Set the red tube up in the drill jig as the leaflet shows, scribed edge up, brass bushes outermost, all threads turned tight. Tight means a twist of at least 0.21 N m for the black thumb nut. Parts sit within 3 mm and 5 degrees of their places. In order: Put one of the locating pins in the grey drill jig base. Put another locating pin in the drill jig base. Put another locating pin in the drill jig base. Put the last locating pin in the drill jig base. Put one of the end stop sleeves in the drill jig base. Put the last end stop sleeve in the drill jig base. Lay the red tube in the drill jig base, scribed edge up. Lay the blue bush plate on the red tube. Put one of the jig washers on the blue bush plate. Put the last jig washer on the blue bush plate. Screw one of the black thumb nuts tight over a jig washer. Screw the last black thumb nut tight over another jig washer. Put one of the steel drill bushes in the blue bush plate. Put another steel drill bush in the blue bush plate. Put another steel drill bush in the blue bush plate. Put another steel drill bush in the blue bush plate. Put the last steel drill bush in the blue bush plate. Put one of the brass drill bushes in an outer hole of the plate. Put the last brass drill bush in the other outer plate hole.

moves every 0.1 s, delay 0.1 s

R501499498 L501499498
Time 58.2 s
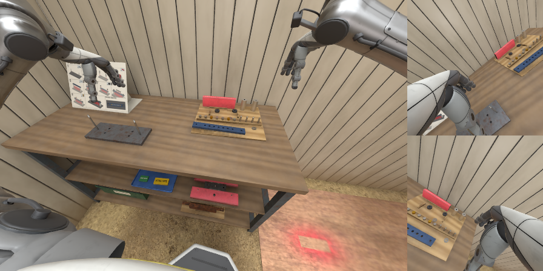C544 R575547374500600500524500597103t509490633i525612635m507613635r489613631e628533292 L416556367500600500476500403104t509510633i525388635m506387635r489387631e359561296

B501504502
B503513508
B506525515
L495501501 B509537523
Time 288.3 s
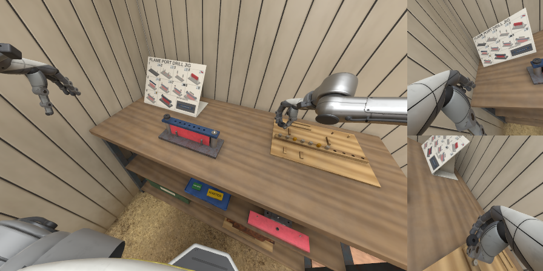C544 R583596372501600500476500597024t515529634i526569635m507569636r489547560e638524276 L386558353500600500511500401104t509510633i525388635m506387635r489387631e350564271

R444487492500483501500t501512497e484492520
R445487491500484501500t500512497e482492521
R445488491500484501500t500512497e480491522
R445488491500485501500t500512497
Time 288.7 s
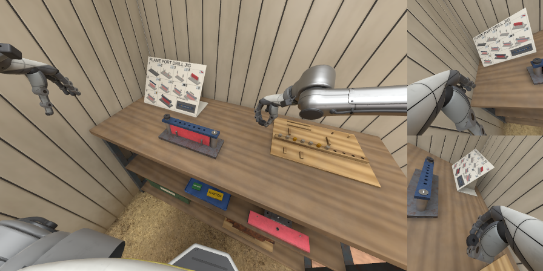C544 R559591369500600500453500588024t515529634i526569635m507569636r489547560e631520284 L386558353500600500511500401104t509510633i525388635m506387635r489387631e350564271

R445487492500486501500t500512497m499493497
R445487492500486500500t500512497
R445488491500487500500t500512497
R445488491500489501500t500512498e469491524
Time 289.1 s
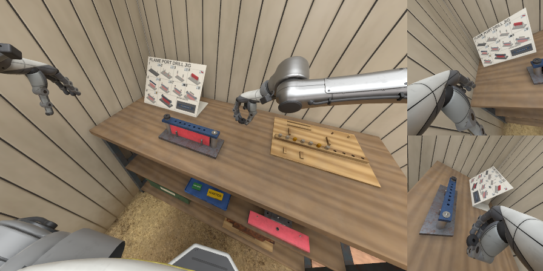C544 R535586365501600500436500577024t515529634i526569635m506569635r489547560e621517294 L386558353500600500511500401104t509510633i525388635m506387635r489387631e350564271

R448491492500492501500t500512498
R452494492500494501500t500512497
R465503494t500512497
R479510496500499500500t500512497
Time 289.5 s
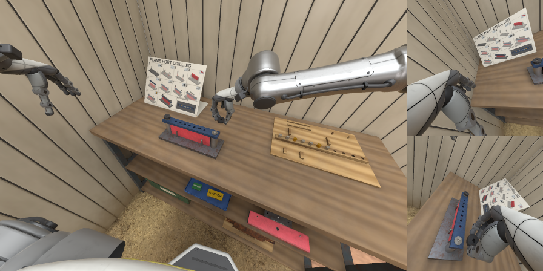C544 R515585363500600500429501571024t515529634i526569635m506569635r489547560e609516302 L386558353500600500511500401104t509510633i525388635m506387635r489387631e350564271

R492509497t500512497
Rt500512497
Rt500512497
Rt500512497
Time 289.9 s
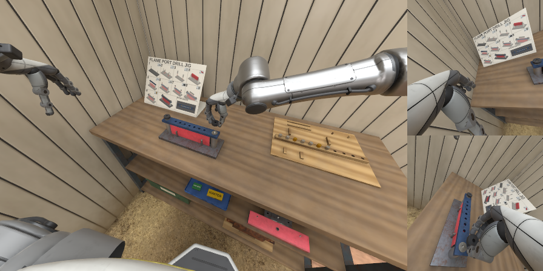C544 R512587362501600499429501571024t515529634i526569635m506569635r489547560e607517304 L386558353500600500511500401104t509510633i525388635m506387635r489387631e350564271

Rt500512497
Rt500512497
Rt500512497
R502499499t500512497
Rt500512497
Rt500512497
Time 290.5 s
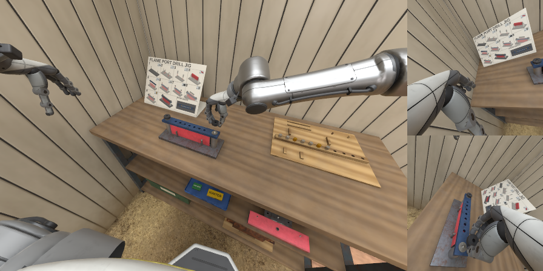C544 R513587363500600500429501571024t515529634i526569635m506569635r489547560e608517304 L386558353500600500511500401104t509510633i525388635m506387635r489387631e350564271

Rt500512497
Rt500512497
Rt500512497
Rt500512497
Rt499512497
Rt499512497
Rt499512497
R500502498t499512497
R500509497t499512497
R500514497t499512497
R500515498500500499500t499512497e497508505
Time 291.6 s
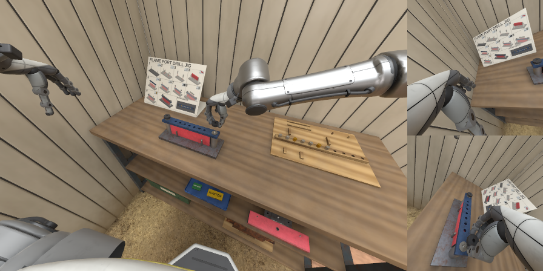C544 R512590362501600500429501571024t515529634i526569635m506569635r489547560e608520305 L386558353500600500511500401104t509510633i525388635m506387635r489387631e350564271

R501513499t499512497e496506504
R501509499t499512497
R501506498t499512497
R500505498t499512497
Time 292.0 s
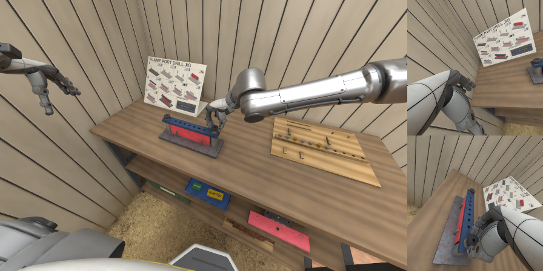C544 R512595362502600499429502571024t515529634i526569635m506569635r489547560e607522306 L386558353500600500511500401104t509510633i525388635m506387635r489387631e350563271

R501505498500510500500t499512497
R501503499500530500500t499512497
R501500499500546500500t499512497
R500500499501553500500t499512497e472502516
